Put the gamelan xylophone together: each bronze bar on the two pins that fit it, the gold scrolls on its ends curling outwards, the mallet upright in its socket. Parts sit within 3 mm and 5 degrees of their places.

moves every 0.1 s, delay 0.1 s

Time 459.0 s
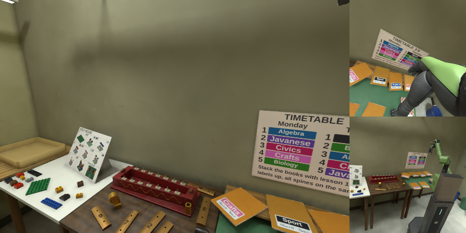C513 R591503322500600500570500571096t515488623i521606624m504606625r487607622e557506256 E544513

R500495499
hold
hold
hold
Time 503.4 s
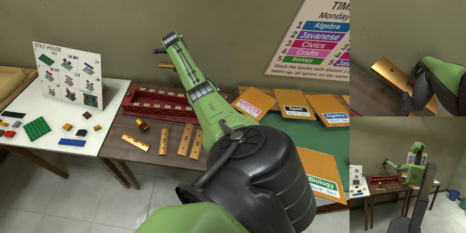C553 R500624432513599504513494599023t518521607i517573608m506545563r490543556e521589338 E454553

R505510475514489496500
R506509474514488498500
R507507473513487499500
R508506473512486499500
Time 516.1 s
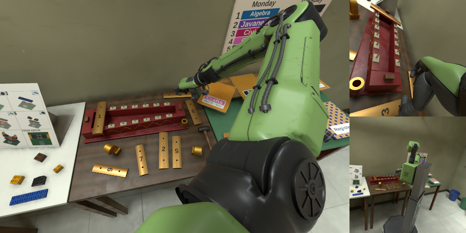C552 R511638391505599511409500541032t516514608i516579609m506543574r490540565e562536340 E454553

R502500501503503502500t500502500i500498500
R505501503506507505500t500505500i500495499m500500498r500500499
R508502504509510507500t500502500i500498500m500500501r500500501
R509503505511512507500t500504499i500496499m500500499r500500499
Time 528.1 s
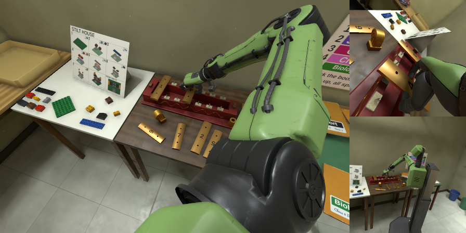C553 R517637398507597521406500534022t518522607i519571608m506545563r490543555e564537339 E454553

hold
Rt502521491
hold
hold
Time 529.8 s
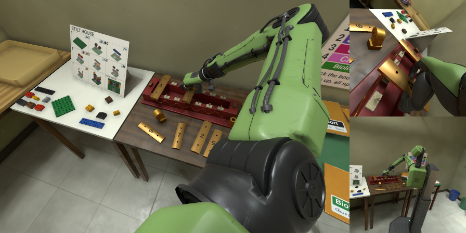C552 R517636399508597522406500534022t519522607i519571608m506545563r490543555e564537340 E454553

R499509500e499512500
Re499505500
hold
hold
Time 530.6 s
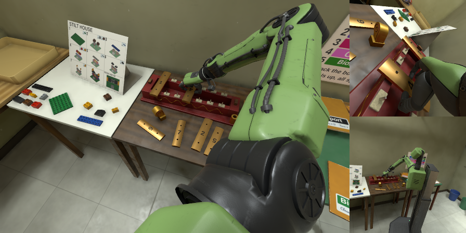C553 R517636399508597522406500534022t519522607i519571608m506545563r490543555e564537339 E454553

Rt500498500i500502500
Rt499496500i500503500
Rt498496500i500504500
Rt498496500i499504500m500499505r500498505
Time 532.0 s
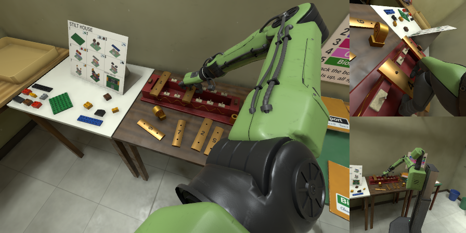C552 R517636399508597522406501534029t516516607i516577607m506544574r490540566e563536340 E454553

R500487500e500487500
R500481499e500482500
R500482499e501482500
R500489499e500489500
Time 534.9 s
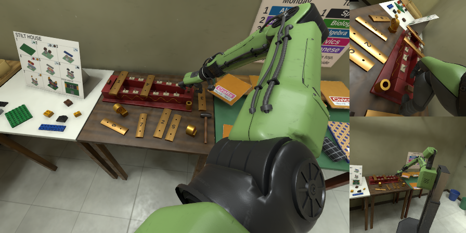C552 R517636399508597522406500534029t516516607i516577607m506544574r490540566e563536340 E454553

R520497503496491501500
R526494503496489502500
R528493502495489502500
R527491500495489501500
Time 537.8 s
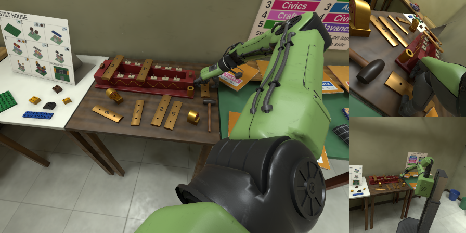C552 R536631400501599513400500508031t516515608i516578608m506544574r490540566e567540338 E454553

R500512500e500512500
R500517500e500517500
R500515500e499516500
R500509500e499509500
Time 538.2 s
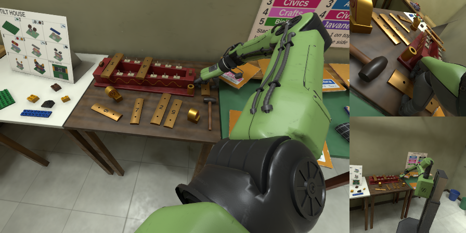C552 R536631400501599513400500508031t516515608i516578608m506544574r490540566e567540338 E454553

hold
Rt500499500i499501501
hold
hold
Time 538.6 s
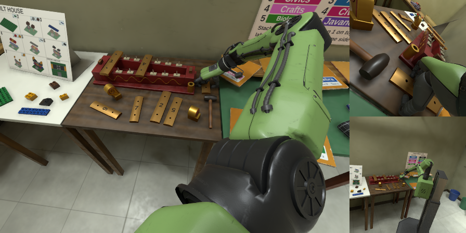C552 R536631400501599513400500507031t516515607i516578608m506544574r490540566e567540339 E454553

Rt501504499i501495500
Ri501496500
Rt501504499i501495500
Rt500505500i499500500
Rt500504500i500501500
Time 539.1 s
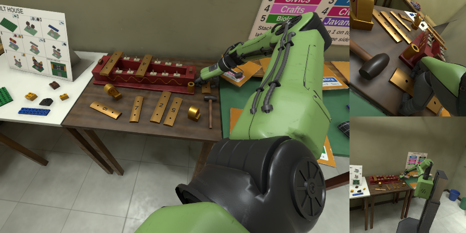C552 R536631400500599513400500508026t517519606i517575607m506544574r490540566e567540338 E454553

hold
R500501500t500500499i501497500m500500499
Rt500503499i501492499m500500497r500500497
Rt500507498i501489497
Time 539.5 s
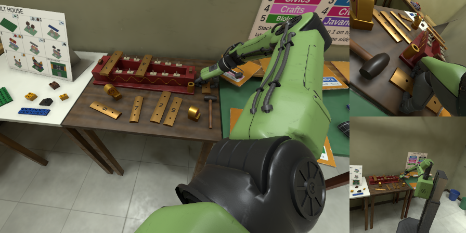C552 R536631400500599513400500508023t516521606i517575607m506544574r490540566e567540338 E454553

Rm500500497r500500497
Rt501509498i501491498m500500497r500500497
Rm500500497
Rm500500497r500500497
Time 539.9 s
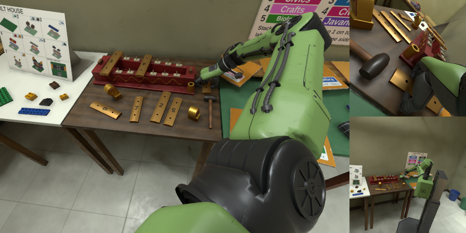C552 R536631400501599513400500508022t516521606i517573607m506544570r490540562e567540339 E454553

Rm500500497r500501497
hold
R500501499499500500500m500500497r500501497
R500501496497499500500
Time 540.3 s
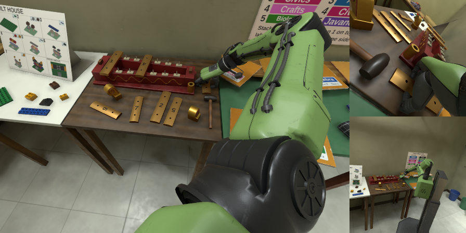C552 R536631400501599513400500508022t516521606i517573607m506544566r490541558e567540339 E454553

R500501492495498500500m500500497r500501498
R500501490495497500500
R500501490494497501500
R500501490494498501500m500501499r500501499
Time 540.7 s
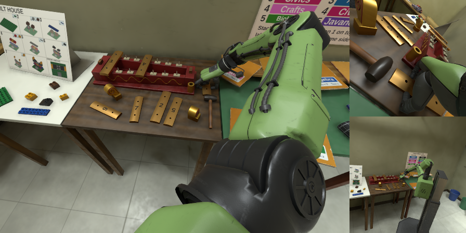C552 R536631397500600506400500505022t516521606i517573607m506544563r490542556e566540339 E454553

R500500492495498500500
R500500494
hold
hold
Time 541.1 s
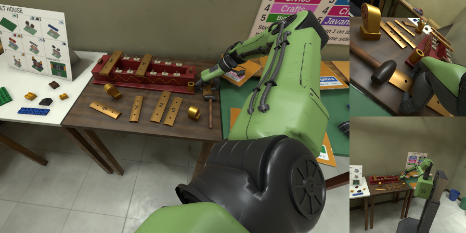C552 R536631394500600501400500502022t516521606i517573607m506545562r490543555e565540339 E454553

hold
Rt501506498i501494498
Rt500501500i500498500
Rt500499500i500501500
Rt499497500i499503500
Rt499496500i500504500
Rt499496501i500504500
Ri500504500
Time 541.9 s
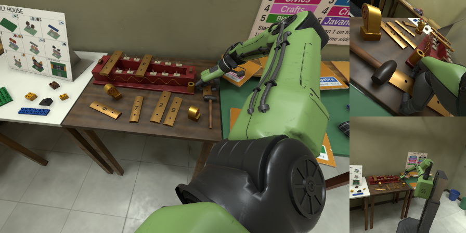C552 R536631394500600501400500502027t516518606i516575607m506545562r490543555e565540339 E454553

Rt500498501
Rt500498500
Ri499500500
Rt499498500
Rt500498500i500499500
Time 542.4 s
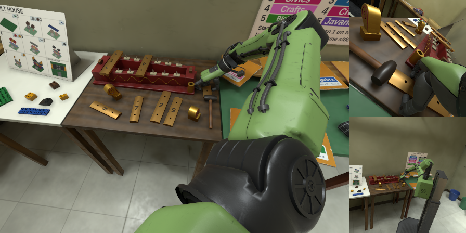C552 R536631394500600501400500502030t516516607i516579607m506545562r490543555e565540339 E454553

hold
R500501501501500500500
R500499506504500500500
R500498512507500500500
R500496514509499500500m500499502r500499502
R500495514509499500500t500501500m500499506r500498506
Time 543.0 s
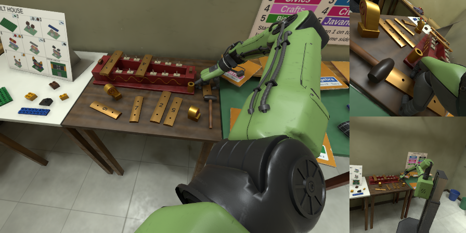C552 R536630397500600506400500502032t516515607i516578607m506545562r490543555e565539339 E454553

R500495514509500500500r500498508
R500496512507500500500m500500506r500498506
R501498506504500500500m500500506r500499505
hold
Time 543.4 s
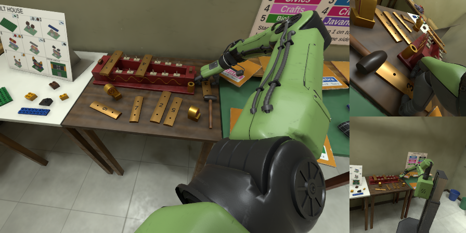C552 R536628403500598518400500502030t516516607i516578607m506544569r490541563e566539339 E454553

Rm500500503
hold
R499501500m500500501
R499505500e499505500
R500510500e499510500
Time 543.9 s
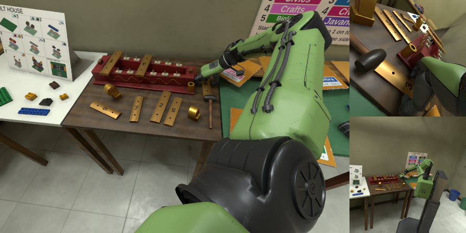C552 R536628403500598520400500502030t516516607i516578607m506544574r490540566e566539338 E454553

R500510500i500501500e499511500
R500505500e499505500
hold
Rt500499500i500501501
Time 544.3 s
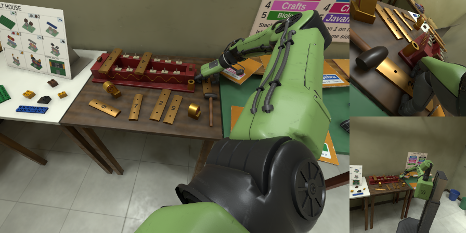C552 R536627404500598520400500502030t516516607i516578607m506544574r490540566e566539339 E454553

Rt499499500
hold
Rt500503500i500497501
Rt500505500i500496501
hold
Rt501505500i501496501
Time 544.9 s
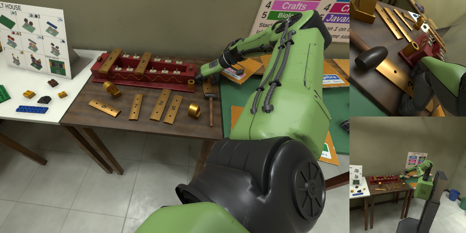C552 R536627404500598520400500502026t516519607i516576607m506544574r490540566e566539339 E454553

Rt500499500i500496501
Ri500496501
Rt500502499i500497500
Rt501511497i501490497m500500497r500500498
Rt502518495i503484494r500500497
Rt502519494i503482493m500500497
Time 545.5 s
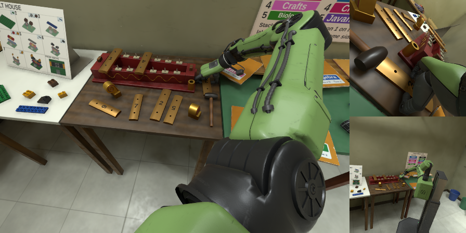C552 R536628404500598520400499502022t516521606i517573606m506544574r490540565e566539339 E454553

Rt502519494i503480493m500500497r500500497
Rt502520494m500500497r500500497
Rm500500497
Rm500500497r500501497
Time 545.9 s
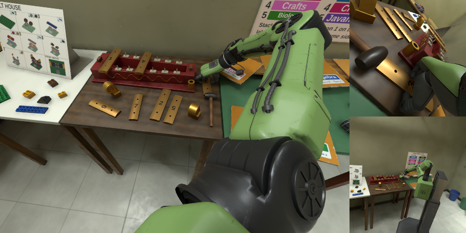C552 R536627404500598520400500502022t516522606i517573606m506544569r490540561e566539339 E454553

hold
Rm500500497r500501497
R501500500e500498500
R501493499m500500497r500501498e500491500
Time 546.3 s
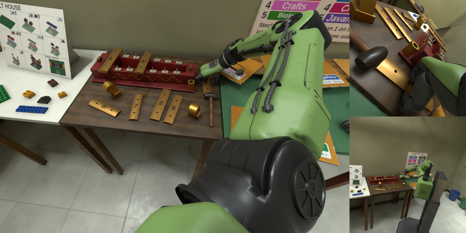C552 R536627404500598520400500502022t516522606i517573606m506544566r490541558e566539339 E454553

R501485499e500483500
R500475499e499477500
R499466499t502521491m500501499r500501499e498475501
R499467500e498475501
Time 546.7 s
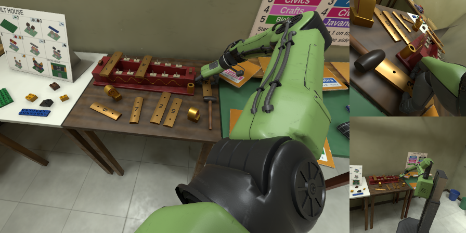C553 R536629403500598519400500502022t516521608i517572608m506544563r490542556e566539338 E454553

R499471499501500499500e498476501
R500474498e499477501
R500474498e499477500
R500473498e499477500
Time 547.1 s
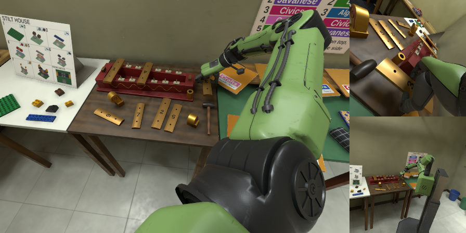C553 R536627403499598519400499501022t517521608i517572608m506545562r490543555e566539338 E454553

R499474498e500477500
R499475498e500477500
R500478498e500478500
R500483498e501482500
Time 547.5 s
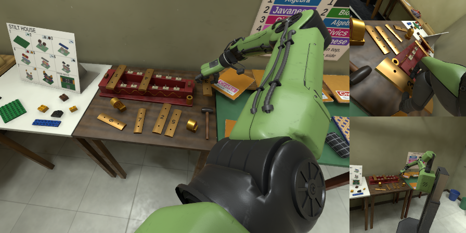C553 R536627403499598519400499501022t517521608i517572608m506545562r490543555e566539338 E454553

Re501492500
hold
hold
hold
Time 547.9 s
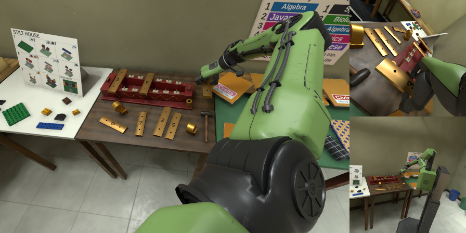C552 R536629403500598519400500501022t517522608i517572608m506545562r490543555e566539338 E454553

hold
B501500501
B508500507
B521500519
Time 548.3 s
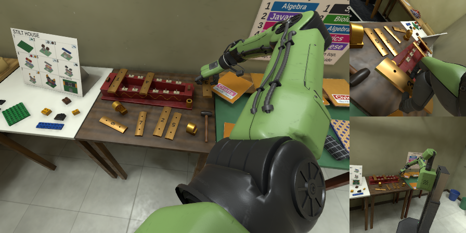C552 R536629403500598520400500501022t517522608i517572608m506545562r490543555e566539338 E454553

B537501528
R494499503 B549501533
B555501538
B552500538
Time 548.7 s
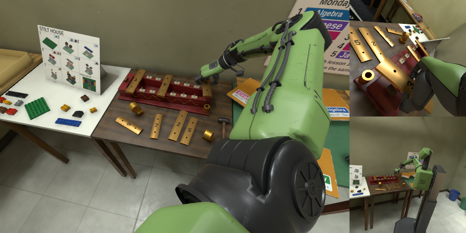C553 R536629403500598520400500501022t517522608i517572608m506545562r490543555e566539338 E454553

Rt500520491i504480490 B545500533
R501496497 B532499524
B516499511
R504496497
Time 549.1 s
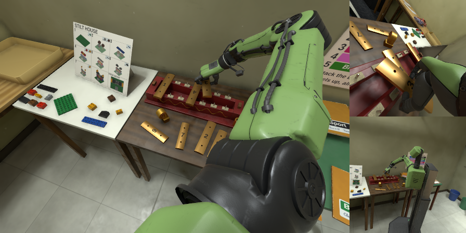C553 R536629403501598519400500501022t517522607i517572608m506545562r490543555e567539338 E454553

hold
hold
hold
hold
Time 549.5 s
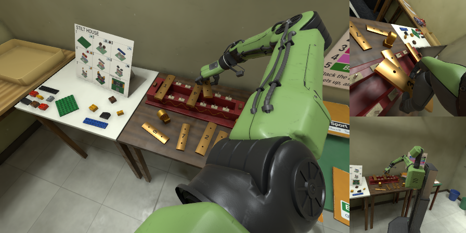C552 R536629403500598520400500501022t516522607i517572608m506545562r490543555e565540339 E454553

hold
hold
hold
R499498500
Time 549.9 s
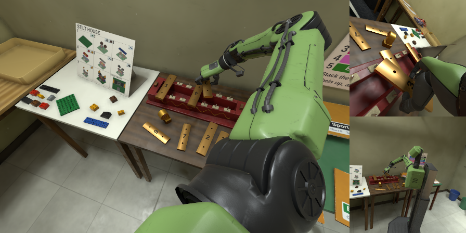C553 R536629403500598520400500501022t516522607i517572608m506545562r490543555e566539338 E454553

R499497499 B500500500
R492497499499503500500
R483496500498507501500
R471496500498510501500
